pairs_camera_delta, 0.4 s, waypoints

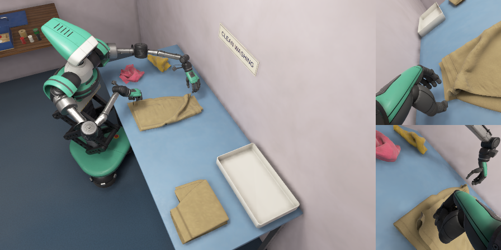R -358 -175 2004, 5 59 81, 76 -54 35, 0, tips 21 44 80, 17 48 125, 6 44 74, -10 40 66, -22 39 60. L 23 -261 2063, -3 63 77, -61 -63 49, 44, tips 15 -17 124, 21 -76 126, 4 -76 126, -13 -77 122, -27 -79 109. Base. Camera 2320, 2 -63 -77

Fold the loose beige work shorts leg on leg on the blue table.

R: position x=-8 y=+28 z=+26 rotation rx=+0.5 ry=-0.3 rz=-0.4 thumb thumb_x=+0 thumb_y=+0 thumb_z=+0 index index_x=+0 index_y=+0 index_z=+0 middle middle_x=+0 middle_y=+0 middle_z=+0 ring ring_x=+0 ring_y=+0 ring_z=+1 little little_x=+0 little_y=+0 little_z=+0 | L: position x=+0 y=+24 z=+25 rotation rx=+0.0 ry=+0.2 rz=-0.6 grip=+1 thumb thumb_x=+0 thumb_y=+0 thumb_z=+0 index index_x=+0 index_y=+1 index_z=+0 middle middle_x=+0 middle_y=+1 middle_z=+0 ring ring_x=+0 ring_y=+1 ring_z=+0 little little_x=+0 little_y=+0 little_z=+0
